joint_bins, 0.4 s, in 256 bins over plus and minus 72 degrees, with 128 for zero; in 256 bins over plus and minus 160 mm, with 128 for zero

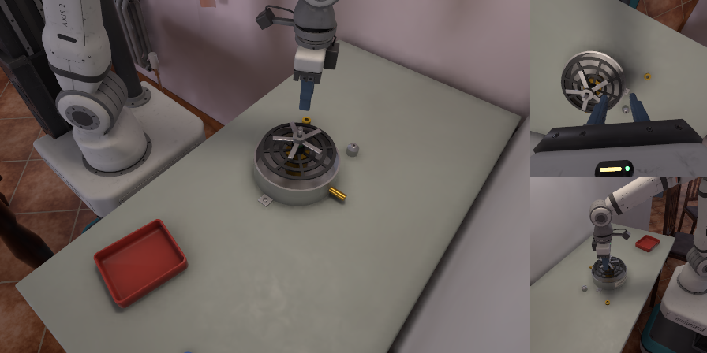R joints -37 8 107 0 64 8, 416 268 154, 1 0 -100, -49 87 0, 39. Torso joints 363. Camera 719 -205 604, -40 47 -79, 75 66 1

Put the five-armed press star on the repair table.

142 127 129 128 128 115 90 128
